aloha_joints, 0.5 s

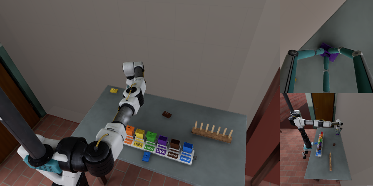R joints 85 11 -100 25 -86 74 9, 774 -131 28, 11 -2 -99, -99 -11 -11, 12, tips 0 -13 198, 11 6 198, -11 6 198. Torso joints 382. Base. Camera -283 -494 1131, 68 21 -70, 21 -97 -8
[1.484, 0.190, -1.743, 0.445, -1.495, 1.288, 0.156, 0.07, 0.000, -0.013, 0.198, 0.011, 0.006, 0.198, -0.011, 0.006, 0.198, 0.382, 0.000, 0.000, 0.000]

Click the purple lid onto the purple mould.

[1.601, 0.561, -1.747, 1.065, -1.528, 1.318, 0.139, 0.00, 0.000, -0.004, 0.196, -0.003, -0.002, 0.193, 0.003, -0.001, 0.193, 0.382, 0.000, 0.000, 0.000]
